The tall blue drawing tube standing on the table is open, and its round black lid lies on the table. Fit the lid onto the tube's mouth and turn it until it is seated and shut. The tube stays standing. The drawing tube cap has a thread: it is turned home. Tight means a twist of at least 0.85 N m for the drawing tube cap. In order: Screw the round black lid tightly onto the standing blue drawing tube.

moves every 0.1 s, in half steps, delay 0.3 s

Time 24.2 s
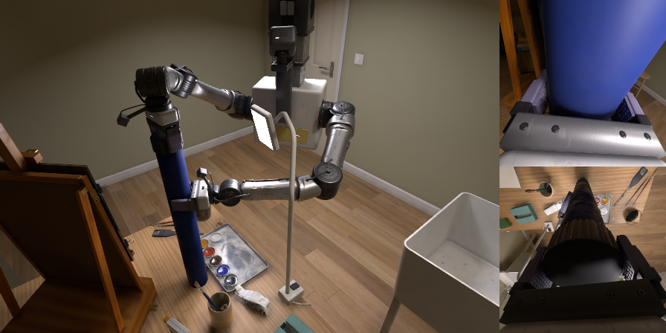C533 R438601436500600500446500584087e434577514 L434649436400500493493500600080e561650451

R502506499499572498500
R502504499499554498500
R502504499499540498500
R502504499499530498500
R502504499499526498500
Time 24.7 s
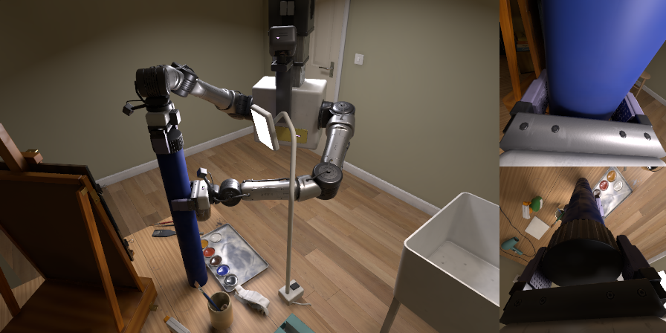C533 R438601436500600500512500599087e434576515 L434649436400500493493500600080e561649451

R502506499499522498500
R502506499499522498500
R500506500499524498500
R500506500499526498500
R500506500499526498500
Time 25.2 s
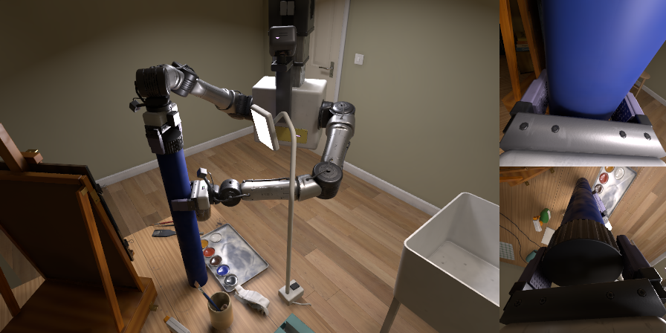C533 R438601436500600500534500594087e435576515 L434649436400500494494500600080e561648451

R501506497499524498500
R499506498499522498500
R499508498499518498500
R499508498499514498500
R499506498499514498500
